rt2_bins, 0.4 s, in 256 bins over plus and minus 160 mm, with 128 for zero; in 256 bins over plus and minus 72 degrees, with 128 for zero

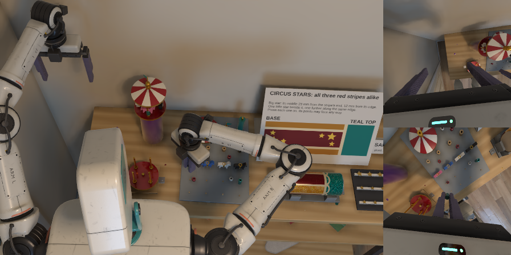R 383 -164 156, 0 -1 -100, -74 -67 1, 13. L 560 215 398, 0 0 -100, 0 -100 0, 128. Base. Camera -253 -147 1483, 51 -1 -86, 2 -100 3

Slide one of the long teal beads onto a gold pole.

0 122 198 128 128 128 128 255 128 128 128 128 128 128 0 128 128 128
